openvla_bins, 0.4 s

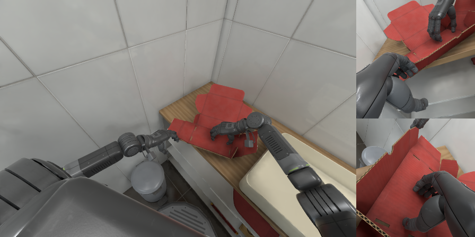R 221 114 726, 0 63 78, -92 -30 24, 60, tips 15 8 124, 21 83 125, 4 83 125, -13 85 122, -27 87 110. L -31 135 683, 40 57 72, -60 75 -26, 59, tips 15 -10 124, 21 -84 125, 4 -83 125, -12 -85 122, -27 -87 109. Base. Head 22 50. Camera 1449, 0 -64 -77

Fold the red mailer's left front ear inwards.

128 128 129 128 128 128 159 128 128 128 128 128 128 128 128 128 128 128 128 128 128 128 164 102 135 128 137 138 159 128 128 128 128 128 128 128 128 128 128 128 128 128 128 128 128 128 128 128 128
